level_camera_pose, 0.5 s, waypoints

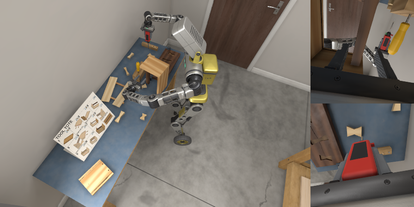R -32 1233 1486, 1 100 -1, -92 1 38, 42. L -79 1309 1055, 55 1 84, -84 0 55, 56. Base. Camera 1473, 2 85 52, 100 -3 0
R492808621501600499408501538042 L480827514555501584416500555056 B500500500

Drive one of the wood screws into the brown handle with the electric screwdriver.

R499811647501600499408501538032 L480827514555501584416500555055
